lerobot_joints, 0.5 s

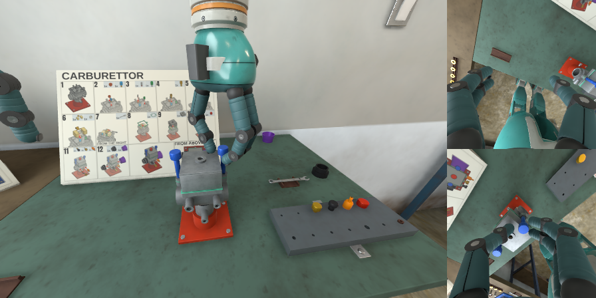R joints 87 40 -68 106 -94 93 38, 404 -40 171, 1 0 -100, -70 -71 0, 23, tips 0 -21 145, 12 19 146, -12 20 146. L joints 85 79 -66 125 -81 87 -5, 369 239 221, 0 -1 -100, 35 -94 1, 95, tips 0 56 146, 12 -55 147, -12 -56 147. Torso joints 481. Base. Head -9 29. Camera 198 -14 283, 87 -13 -48, -15 -99 0
{"right_j1.pos": 87.0, "right_j2.pos": 39.6, "right_j3.pos": -67.5, "right_j4.pos": 105.8, "right_j5.pos": -93.7, "right_j6.pos": 93.2, "right_j7.pos": 37.9, "right_grip.pos": 18, "right_thumb_x.pos": 0.0, "right_thumb_y.pos": -20.8, "right_thumb_z.pos": 145.4, "right_index_x.pos": 11.5, "right_index_y.pos": 19.4, "right_index_z.pos": 146.3, "right_middle_x.pos": -11.5, "right_middle_y.pos": 19.6, "right_middle_z.pos": 146.5, "left_j1.pos": 85.1, "left_j2.pos": 79.1, "left_j3.pos": -66.5, "left_j4.pos": 124.6, "left_j5.pos": -81.0, "left_j6.pos": 87.3, "left_j7.pos": -4.6, "left_grip.pos": 75, "left_thumb_x.pos": 0.0, "left_thumb_y.pos": 56.3, "left_thumb_z.pos": 145.8, "left_index_x.pos": 11.5, "left_index_y.pos": -55.3, "left_index_z.pos": 146.6, "left_middle_x.pos": -11.5, "left_middle_y.pos": -55.5, "left_middle_z.pos": 146.7, "t1.pos": 481.1, "forward.pos": 0.0, "left.pos": 0.0, "turn_left.pos": 0.0, "pan.pos": -8.6, "tilt.pos": 28.6}

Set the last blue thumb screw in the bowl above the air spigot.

{"right_j1.pos": 88.0, "right_j2.pos": 39.8, "right_j3.pos": -68.7, "right_j4.pos": 106.1, "right_j5.pos": -92.9, "right_j6.pos": 92.4, "right_j7.pos": -26.1, "right_grip.pos": 19, "right_thumb_x.pos": 0.0, "right_thumb_y.pos": -21.5, "right_thumb_z.pos": 145.1, "right_index_x.pos": 11.5, "right_index_y.pos": 19.3, "right_index_z.pos": 146.3, "right_middle_x.pos": -11.5, "right_middle_y.pos": 19.5, "right_middle_z.pos": 146.4, "left_j1.pos": 85.1, "left_j2.pos": 79.1, "left_j3.pos": -66.5, "left_j4.pos": 124.6, "left_j5.pos": -81.0, "left_j6.pos": 87.3, "left_j7.pos": -4.6, "left_grip.pos": 75, "left_thumb_x.pos": 0.0, "left_thumb_y.pos": 56.4, "left_thumb_z.pos": 145.8, "left_index_x.pos": 11.5, "left_index_y.pos": -55.2, "left_index_z.pos": 146.8, "left_middle_x.pos": -11.5, "left_middle_y.pos": -55.9, "left_middle_z.pos": 146.6, "t1.pos": 481.1, "forward.pos": 0.0, "left.pos": 0.0, "turn_left.pos": 0.0, "pan.pos": -8.4, "tilt.pos": 28.6}
